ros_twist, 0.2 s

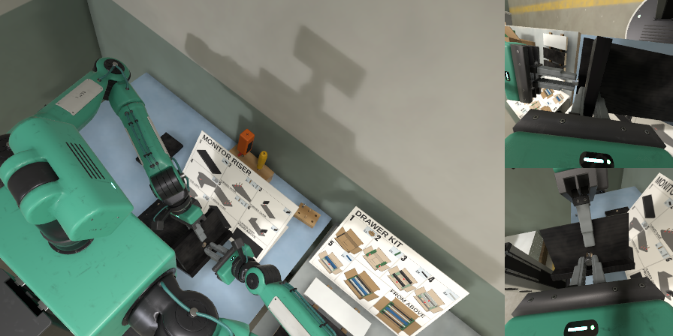R 302 -133 271, 1 82 -57, 100 -1 0, 13. L 310 -78 275, -1 -57 -82, 1 82 -57, 16. Base. Camera 14 -324 1378, 45 22 -86, 63 -77 14

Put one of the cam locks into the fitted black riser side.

right_twist: {linear: {x: 0.001, y: 0.008, z: -0.004}, angular: {x: 0.00, y: 0.00, z: 0.00}}
right_gripper: {position: 0.000}
left_twist: {linear: {x: 0.001, y: -0.002, z: 0.004}, angular: {x: 0.00, y: 0.00, z: 0.02}}
left_gripper: {position: 0.000}
cmd_vel: {linear: {x: 0.000, y: 0.000}, angular: {z: 0.00}}
